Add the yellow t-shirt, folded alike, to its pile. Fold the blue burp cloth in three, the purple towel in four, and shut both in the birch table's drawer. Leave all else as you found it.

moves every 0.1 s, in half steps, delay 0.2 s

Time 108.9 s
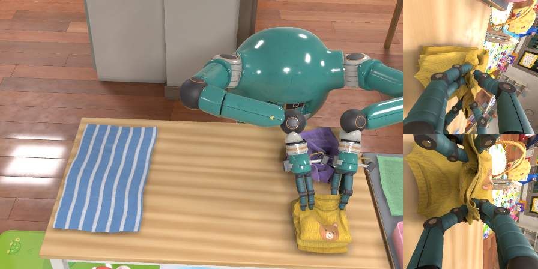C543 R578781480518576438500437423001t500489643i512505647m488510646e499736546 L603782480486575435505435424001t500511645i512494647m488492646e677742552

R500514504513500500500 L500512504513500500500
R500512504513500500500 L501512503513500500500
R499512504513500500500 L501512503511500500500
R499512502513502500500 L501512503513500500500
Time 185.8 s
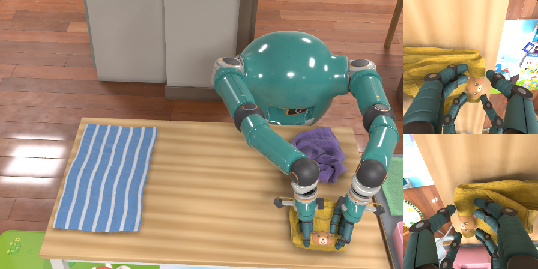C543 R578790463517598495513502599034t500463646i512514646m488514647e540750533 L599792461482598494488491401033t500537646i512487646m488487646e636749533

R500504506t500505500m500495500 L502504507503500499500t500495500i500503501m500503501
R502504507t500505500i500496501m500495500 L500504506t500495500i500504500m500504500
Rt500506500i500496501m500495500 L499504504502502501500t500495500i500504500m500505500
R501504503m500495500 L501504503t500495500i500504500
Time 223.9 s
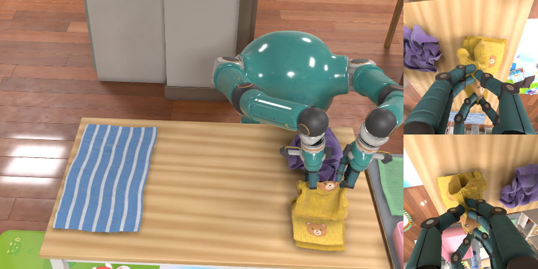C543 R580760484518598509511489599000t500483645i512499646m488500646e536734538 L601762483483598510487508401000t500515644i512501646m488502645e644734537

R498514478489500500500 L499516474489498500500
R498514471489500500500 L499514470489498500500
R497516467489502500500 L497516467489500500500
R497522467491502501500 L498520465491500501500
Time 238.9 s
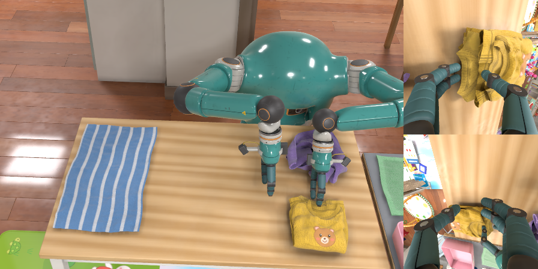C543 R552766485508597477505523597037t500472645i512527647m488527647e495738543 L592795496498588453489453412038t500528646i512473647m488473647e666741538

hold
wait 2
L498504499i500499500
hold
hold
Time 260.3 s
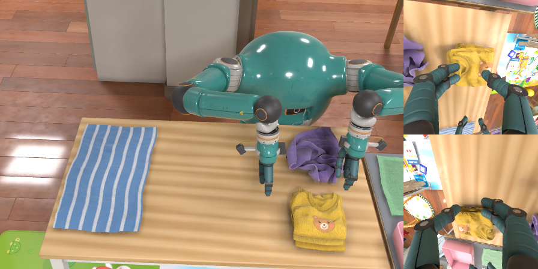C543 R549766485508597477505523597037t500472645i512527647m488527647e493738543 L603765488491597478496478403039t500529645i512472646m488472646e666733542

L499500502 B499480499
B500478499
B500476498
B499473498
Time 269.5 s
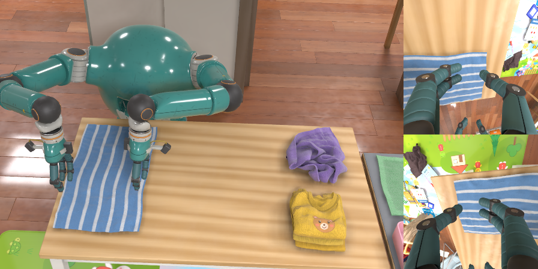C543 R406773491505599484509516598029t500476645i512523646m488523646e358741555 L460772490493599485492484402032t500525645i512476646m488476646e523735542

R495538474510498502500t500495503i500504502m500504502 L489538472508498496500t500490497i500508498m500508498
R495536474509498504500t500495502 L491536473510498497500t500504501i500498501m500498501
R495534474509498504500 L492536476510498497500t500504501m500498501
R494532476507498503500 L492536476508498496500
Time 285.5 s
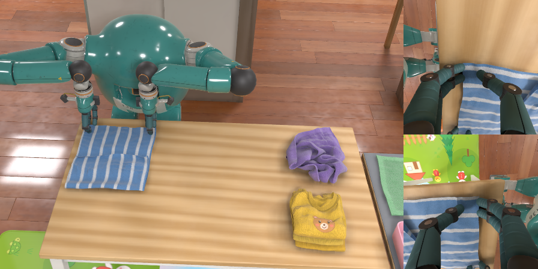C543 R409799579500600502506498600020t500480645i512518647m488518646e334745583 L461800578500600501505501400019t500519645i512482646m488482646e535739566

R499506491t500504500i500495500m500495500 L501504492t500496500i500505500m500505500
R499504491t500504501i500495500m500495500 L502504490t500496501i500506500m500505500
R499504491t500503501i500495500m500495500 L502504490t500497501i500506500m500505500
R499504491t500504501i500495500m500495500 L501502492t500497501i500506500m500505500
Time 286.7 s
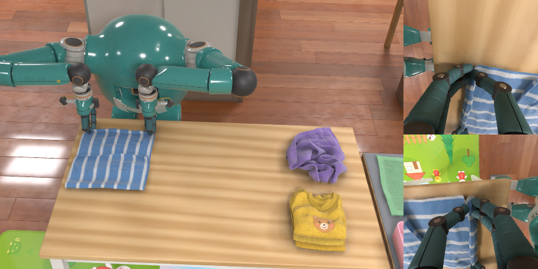C543 R409799577500600502505498600000t500490647i512507648m488506648e334746583 L461800575499600502505502400000t500507646i512496648m488495648e536740566

Rt500535476i500470482m500472483 Lt500470478i500525484m500525484
Rt500534477i500471483 Lt500475481i500523485m500521487
Rm500474484
Lt500478484i500518489m500518489
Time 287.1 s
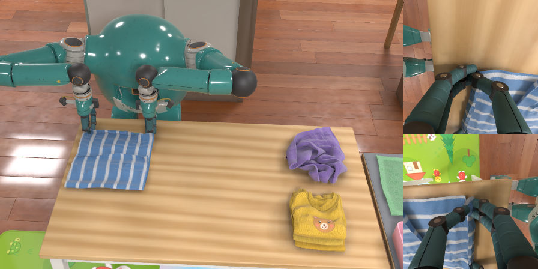C543 R409799576500600502505498600000t500493645i512505647m488504646e334746583 L461801575500600502505502400000t500497642i512504644m488503643e536740566

hold
Ri500476485 Li500515491
Lt500481485i500516489m500516490
Lt500482487i500516489m500517490
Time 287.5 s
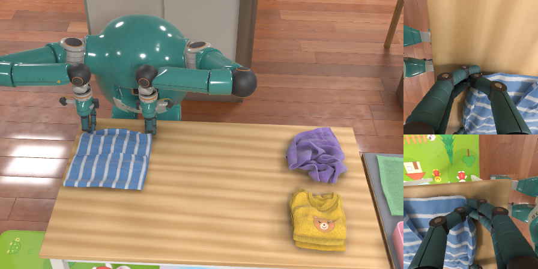C543 R409799576500600502506498600000t500495645i512501646m488503646e334746583 L461801575500600502505502400000t500492639i512507642m488506642e536741566

R500500500 L501496498500502500500t500483488
R499490497503500499500 L499488497503504499500t500483488i500516490
R500480496504500500500 L497478497503504499500
R498472493504500500500t500530479 L498474495503504499500t500482487
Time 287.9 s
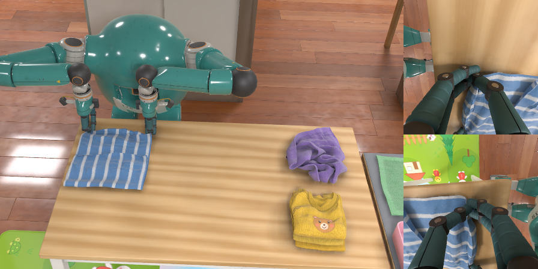C543 R409799576500600503505498600000t500495644i512501645m488503646e334746583 L462800575500600503504503400000t500491639i512508642m488507642e536740566

R500466489504500500500 L499470491504504500500
R500464483504500500500e506486500 L500464483506502500500i500516489
R499460474506500500500e509482499 L499460474506500500500t500482486m500517489
R500454466506500500500 L499456468506500500500t500515505i500488504m500489504
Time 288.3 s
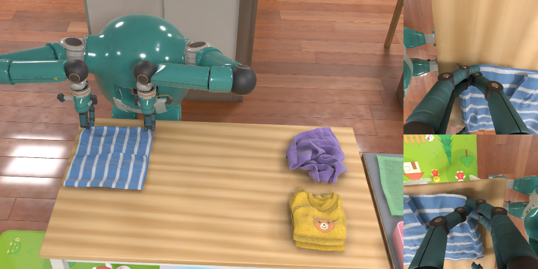C543 R408792575501600506505494600000t500495644i512499645m488503646e335745583 L461794574500600506501506400000t500491640i512508642m488507642e535739567

R499460468506500500500 L499458468506500500500
R498480482 L498478482i500489504
R500494494i500479487 L500494496m500491504
L500500500
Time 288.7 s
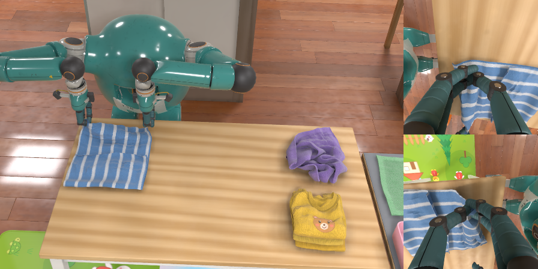C543 R408783568501599511505489599000t500495644i512499645m488503646e337742582 L461785567500599510502510401000t500494640i512505643m488504643e535737567

R500500500 Li500490504
Lt500512505m500490504
hold
Li500489505
Lt500512505
Lm500489505
Lt500513505
Li500488505
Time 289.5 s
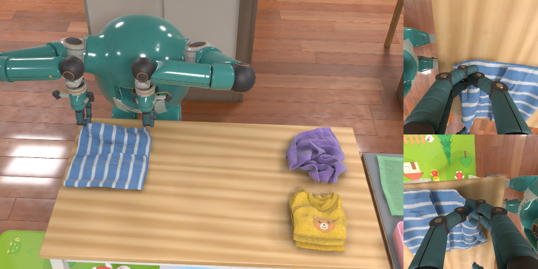C543 R408783568501599511505489599000t500495644i512499645m488503646e338741582 L461785567500599510501510401000t500495639i512505643m488504643e534737567

R500508506t500526484i500483490m500479488 L500500506498500499500t500515505i500486505m500486505
R501524515496500500500t500520488i500487493m500483491 L497502514496502500500t500523505i500478506m500478506
R500534522494500500500t500517491i500490495m500486493 L495504519493502502500t500530505i500472506m500476505
R502534524494500500500t500515492i500492495m500487494 L497504520492500499500t500531505i500466506m500469506
R501530520496500500500t500513494i500493497m500489495 L497504518492500499500t500532507
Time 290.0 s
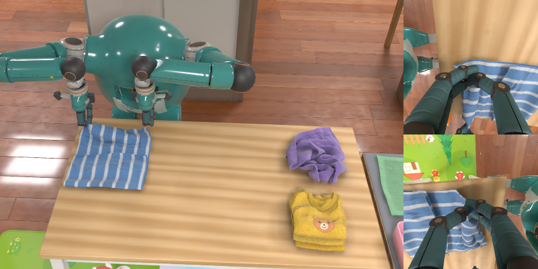C543 R408787570500600508505492600000t500495644i512499645m488503646e337742582 L460785569500600508501508400000t500497638i512506642m488505641e534736567

R500528517496500500500t500512494i500494497m500490495 L497506518494502500500t500529506i500468508m500469508
R501522515t500511495m500491496 L496508516496502500500t500511501i500488501m500486501
R500516511498500499500t500510495i500495497 L497508514496500500500t500502500i500497500m500494500
R500510506m500491496 L498506512t500499501m500498500
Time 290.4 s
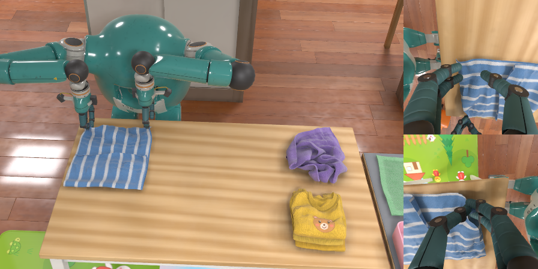C543 R408793574500600505506495600000t500495645i512499645m488504646e335744583 L460786573500600502500502400036t500528643i512474648m488476648e534735568

R500506504t500509496i500496498 L498508510497500501500e499496502
R499504502 L498508506t500498501i500501499m500501499e499496502
R500504500m500492497 L499508504e496498500
R500504500 L499512504i500501499m500501499
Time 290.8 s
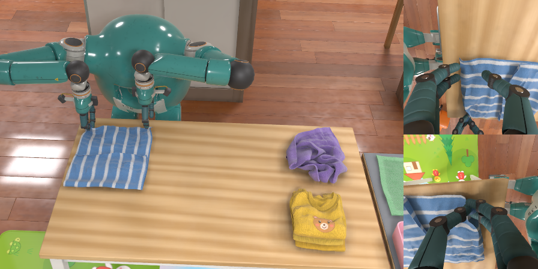C543 R408795576501600504506496600000t500495645i512499645m488504646e334745583 L459788575500600500500500400039t500529644i512472648m488473648e533734568

L499514504i500501500m500501500
R499502502 L499514504t500499501i500501500
L499514502
L500510500
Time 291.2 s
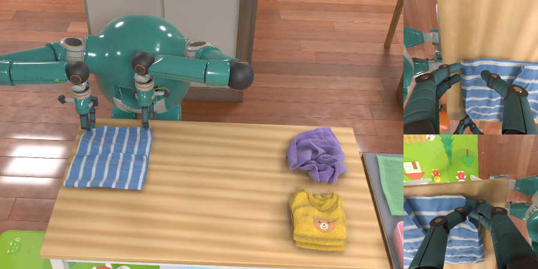C543 R408796576501600504506496600000t500495645i512499645m488504647e334745583 L459791576500600500500500400037t500527645i512474647m488474647e533735567

L500506500m500501500
hold
hold
hold
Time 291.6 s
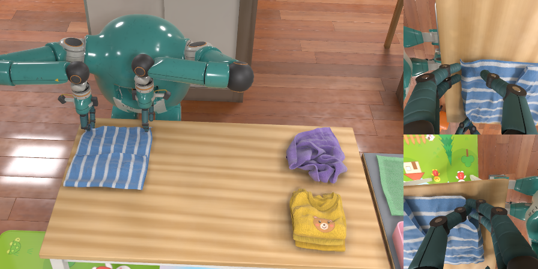C543 R408796576501600504506496600000t500495645i512499645m488504647e334745583 L459792576500600500500500400035t500527645i512474647m488475647e533736567

L497510501
L497522503
L495526502503502499500
L495526502
L495526502502500501500
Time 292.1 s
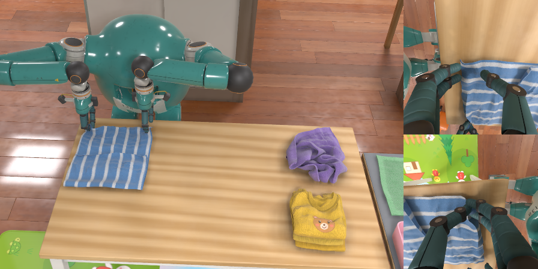C543 R408796576501600504506496600000t500495645i512499645m488504647e334745583 L458795577500600500500500400035t500527645i512474647m488475647e532737566

L497524503
L497514501
hold
L499506502
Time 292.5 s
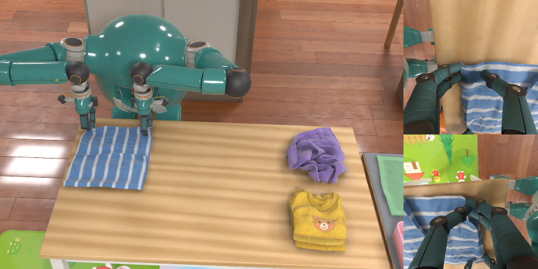C543 R408796576500600504506496600000t500495645i512499645m488504647e334745583 L457800577500600501500501400035t500526645i512474647m488475647e531740564

Li500501500
Lt500496500i500505500m500505500
L499506497
L500506494t500495500i500506500m500505500
L502506490t500496500i500506500m500506500
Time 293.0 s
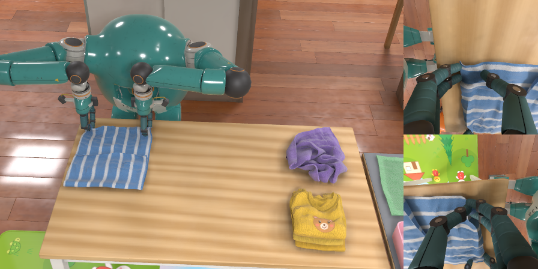C543 R408796576500600504506496600000t500495645i512499645m488504647e334745583 L457800577500600501500501400032t500525645i512476647m488477647e531740564

L502504490t500496501i500505500m500505500
L501504492t500496501i500506500m500505500
L501504492t500496501i500506500m500506500
L501504492t500496501i500506500m500506500
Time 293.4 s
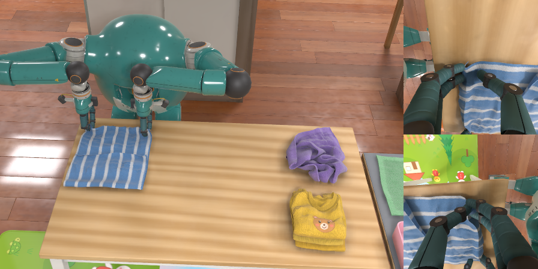C543 R408796576501600504506496600000t500495645i512499645m488504647e334745583 L457800576500600501499501400020t500519645i512482647m488483647e531740564

L500506494t500495500i500506499m500506499
L501506496t500495500i500506499m500506499
L501504496t500496500i500506500m500506500
Lt500496500
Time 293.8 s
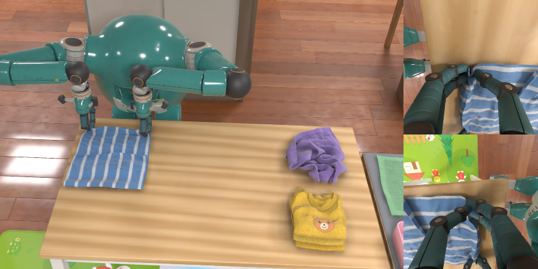C543 R408796576500600504506496600000t500495645i512499645m488504647e334745583 L457800574500600501500501400008t500513645i512488647m488488647e531740564

Lt500496500i500505500m500505500
Lt500495500i500506499m500507499
Lt500495500i500506499m500507499
Lt500500499i500506500m500507499
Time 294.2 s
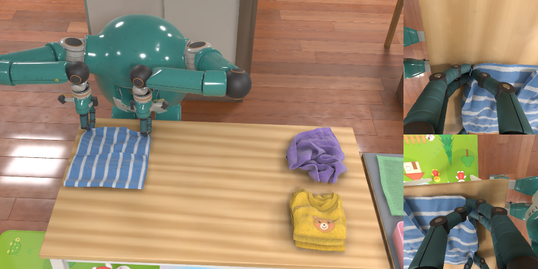C543 R408796576501600504506496600000t500495645i512499645m488504647e334745583 L457800574500600501499501400001t500510646i512493647m488492647e531741564

Lt500498499i500502499m500504498
Lt500493497i500505497m500507497
L501506498t500489496i500507496m500509496
Lt500487495i500509496m500510495
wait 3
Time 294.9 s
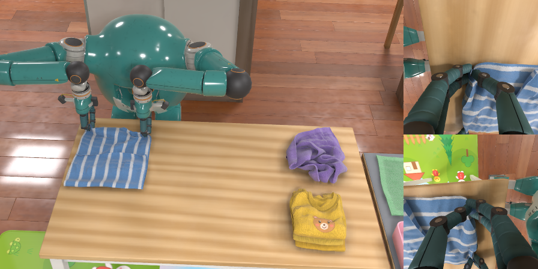C543 R408796576501600504506496600000t500495645i512499645m488504647e334745583 L457800574500600501499501400000t500510646i512496647m488493647e531741564

R499494497500498500500 L501492498503502499500
R500488496 L501478496
R498480493500498500500 L500468494503502499500
R498476489 L502462490
R496468482e503484503 L500458483504500500500e503480510
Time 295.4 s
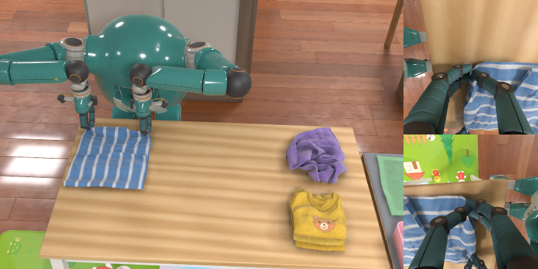C543 R408794575500600504505496600000t500495645i512499645m488504647e334745583 L457797573500600502498502400000t500509646i512496647m488493647e531740565

R497462473504500501500e506482500 L501456475506500500500
R496458464506500500500 L500456466506500500500
R497460458509498499500 L500460460506500500500
R496466454508498501500 L500468455509500499500
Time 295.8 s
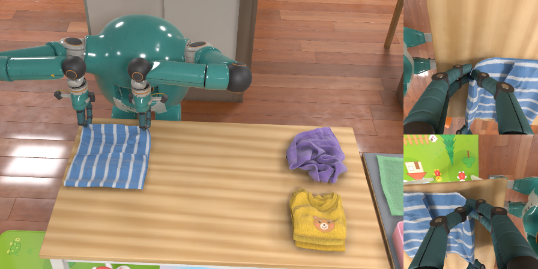C543 R407786571500600506504494600000t500495645i512499645m488504647e335742584 L457788569500600506498506400000t500509646i512496647m488493647e532736566

R497474452506500500500 L499474451507500498500
R496480449506500500500 L498478448507500498500
R495482445506500500500e523498483 L499482446507500498500
R496486443506500500500e524488488 L500488444506500500500
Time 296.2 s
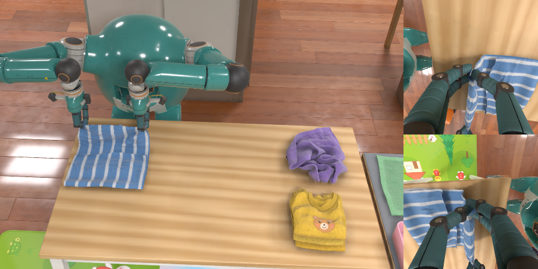C543 R407779560501599512504488599000t500495645i512499645m488504647e339742581 L457781558500599512498512401000t500509646i512496647m488493647e529736565

R495492445506500500500e526484488 L499492446506500500500
R496498447508500501500e528482489 L499496446509500499500
R494504447508500501500e528488487 L499504446509500499500
R496510449508500501500e529496485 L498510448507500498500e473504492
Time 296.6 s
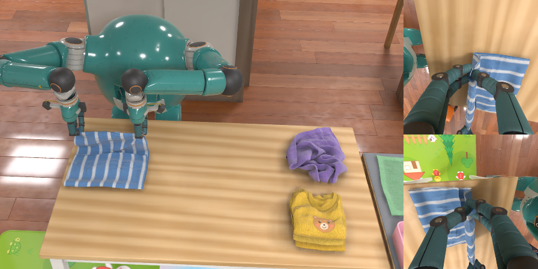C543 R406777548501598518503482598000t500495645i512499645m488504647e344740577 L456778546500598518498518402000t500509646i512496647m488493647e524737563

R496514449508500501500e532496482 L500512449507500498500e471494498
R496516449506500500500e534496483 L499514451509500499500e464500493
R495518451506500500500e535504481 L499516451509500499500e462506492
R494524453508500501500e536512477 L499524452507500498500e463504497
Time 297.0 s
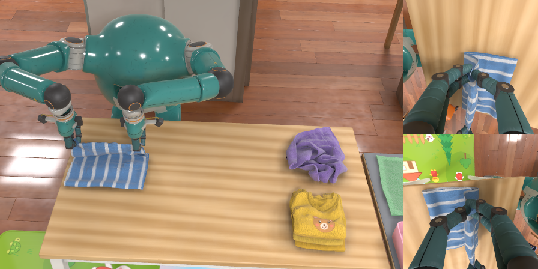C543 R405779537501597525503475597000t500495645i512499645m488504647e351738574 L456780535501597525498525403000t500509646i512496647m488493647e517738561

R495530456508502501500 L500528455506500500500i500508496
R495536457508502501500 L499534457509500499500
R495538462508500501500 L500538461507500498500
R496526477 L502526477503500499500
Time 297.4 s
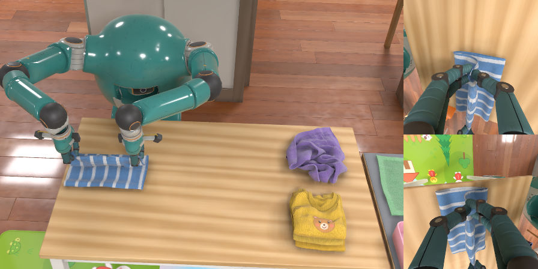C543 R405784527502595532504468595000t500495645i512499645m488504647e360740569 L455785525501595532498532405000t500509646i512496647m488493647e508740560

R498510493 L503510493
hold
hold
hold
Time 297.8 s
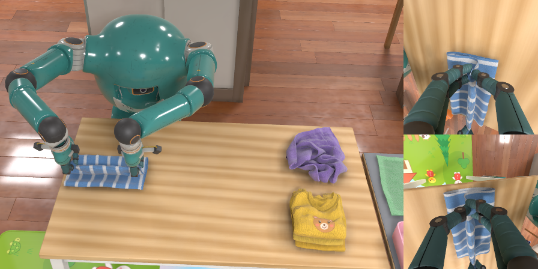C543 R405788523502594535504465594000t500495645i512499645m488504647e365744566 L455790521501594534498534406000t500509646i512496647m488493647e502744558

hold
hold
R500486523496500500500e476482512 L502484522496500500500
R500470545491500501500e455460530 L505470544492500499500
R502462558489500500500e447456538 L506462558487500500500
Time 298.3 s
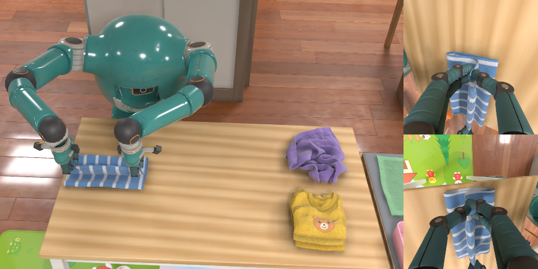C543 R405788524502594534504466594000t500495645i512499645m488504647e365744566 L455790522501594534498534406000t500509646i512496647m488493647e502744558

R502466558489500500500e452464536 L504466557487498500500
R502470558487500501500 L504468557487498500500
R502470563485500501500 L505470562485500501500
R501468571483500500500 L504468570482500502500
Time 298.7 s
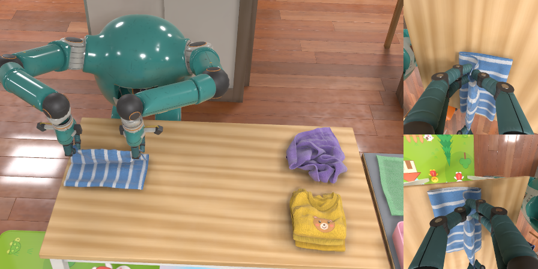C543 R405780535501597526503474597000t500495645i512499645m488504647e355736573 L456782533501597526498526403000t500509646i512496647m488493647e514737561

R502470575480502501500 L503468576480500501500
R503474567483502500500e463474542 L506474569483500500500e538464529
R502480552487500500500 L506482553485500501500
R500492522 L503492520494500500500
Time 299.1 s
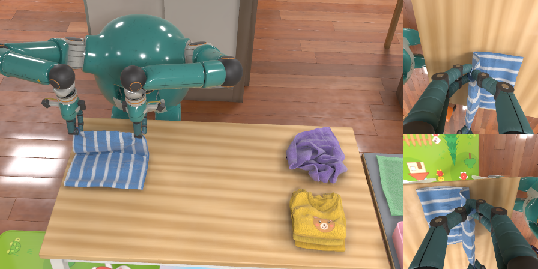C543 R406774550500599512504488599000t500495645i512499645m488504647e345731581 L456775548500599512497512401000t500509646i512496647m488493647e524731566

R497502490504500501500 L502500490504498500500
R496506471508500501500 L500506470511498500500
R497508463511500500500 L500508461511500500500
R496514460511500500500 L500514461509500499500
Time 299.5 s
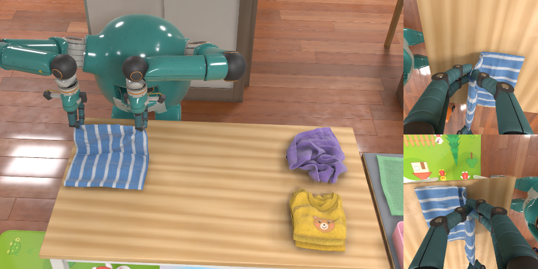C543 R406772552500600510504490599000t500495645i512499645m488504647e343729584 L457774550500599510498510401000t500509646i512496647m488493647e527727569

R495522462511500500500 L500520461509500499500
R495532462511500500500 L500530460511500498500
R496540460511500500500e522520476 L498538459511500498500
R497542458510500502500e526516478 L498540459509500499500
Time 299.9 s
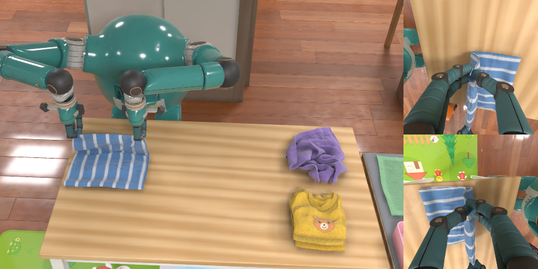C543 R406775544501598518503482598000t500495645i512499645m488504647e347732579 L456777542500598518498518402000t500509646i512496647m488493647e522731565

R496540460510500502500 L500540460509500499500
R496540460511500500500 L500540460511500500500
R494540459511500500500 L498540459511500500500
R494540459510500502500 L499538457511500498500
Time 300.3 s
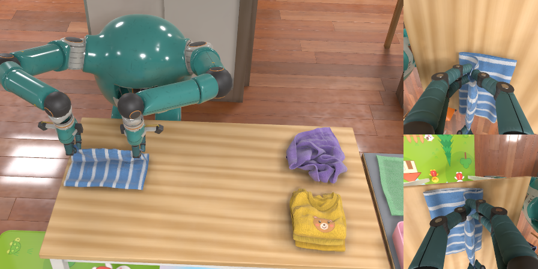C543 R405784535501596527503473596000t500495645i512499645m488504647e353736574 L456785533501596526498526404000t500509646i512496647m488493647e516737561

R495536462508500501500 L500534461509500499500
R497524475506500500500 L502524477504500500500
R498510493 L503510493
hold
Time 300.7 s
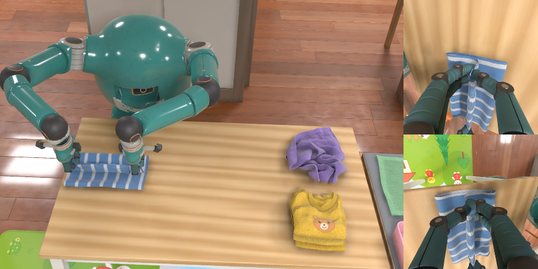C543 R405791527502594534503466594000t500495645i512499645m488504647e360742568 L455793525501594534498534406000t500509646i512496647m488493647e508744558

hold
R496508492502502501500 L502506490503500499500
R497512486504502501500 L502512484505500498500
R496516482506500502500 L501514481505500498500
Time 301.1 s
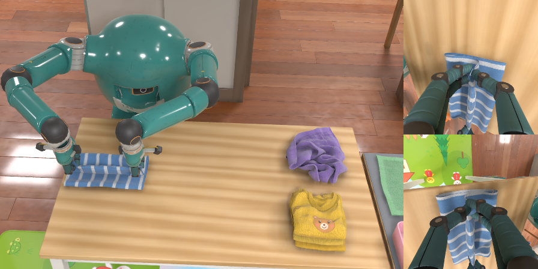C543 R405792526502594535503465594000t500495645i512499645m488504647e361743567 L455793524501594534498534406000t500509646i512496647m488493647e507745558

R496516482506500500500 L501514481504498500500
R496516482506500500500 L501514481506498500500
R496514482506500502500 L502514484507500498500
L502508490
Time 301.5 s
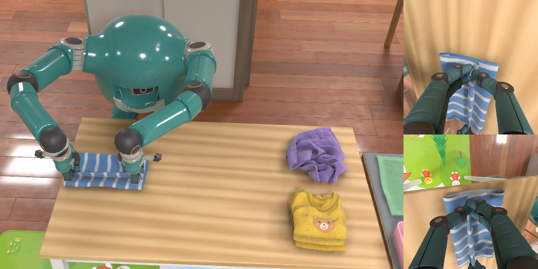C543 R405795523502592539503461592000t500495645i512499645m488504647e366746565 L455796521501592539498539408000t500509646i512496647m488493647e501748557

R499504497500500500500
R497502501 L503500499498500499500
hold
Lm500510496
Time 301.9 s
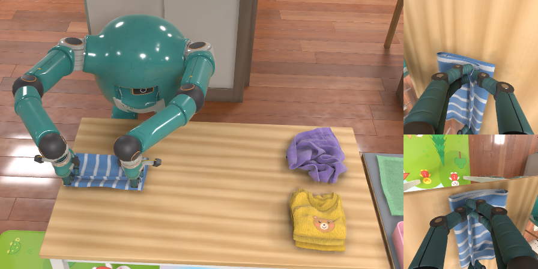C543 R405796521502591541503459591000t500495645i512499645m488504647e370748563 L455797519501591541498541409000t500509646i512496647m488493647e495750557

R496502499t500502498i500503500m500499498 Lt500496497i500501498m500504497
R497500497t500489500i500516502m500511500 L503500497t500508499i500489500m500491499
R497500497497500501500t500480501i500522502m500518500 L501500496498500499500t500516500i500481500m500483499
R499500497t500480501i500524501m500520500 L501498496496500499500t500517501i500479501m500481500
R501498496497500501500t500487500i500516500m500514500 L499496497496500500500i500486500m500487500
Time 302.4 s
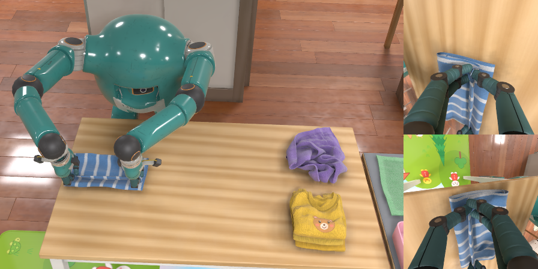C543 R404796521502591541503459591000t500492645i512503646m488507647e370748563 L455798519501591541498541409000t500510645i512494646m488492647e495750557

R501498496496500500500i500508500 L500496496496500500500t500505500i500494500m500494500
R501498496496500500500m500502500 L500498496496500500500
R499496497496500500500 L499498497496500500500
R499496497494500500500 L499496497494500500500
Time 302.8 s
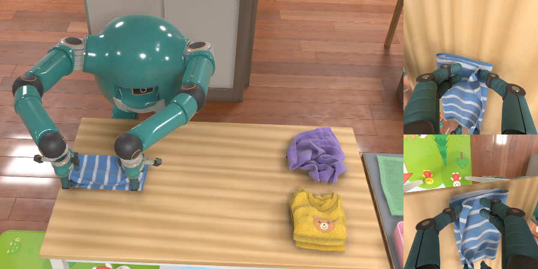C543 R404796520502592538503462592033t500474646i512525647m488525647e370748564 L456797518502592538498538408034t500526646i512475647m488475646e496749557

R500494496494500500500 L499494497494500500500
R501492496492500499500e491484507 L500492496491500501500
R501490496489500500500 L501490496489500500500
R500484496487500501500 L501484496487500501500
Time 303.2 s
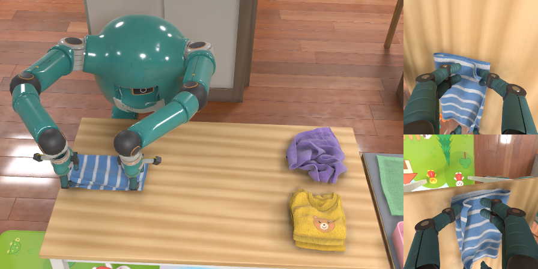C543 R404795519501594535504465594034t500474645i512525647m488525647e368747564 L455796517502594534498534406034t500526646i512475647m488475646e498748557

R500480496483500500500 L501480496483500500500
R501478498483500500500 L503478497483500500500
R500476500483500500500 L503476499485500501500
R499474502485500501500 L502474501485500501500
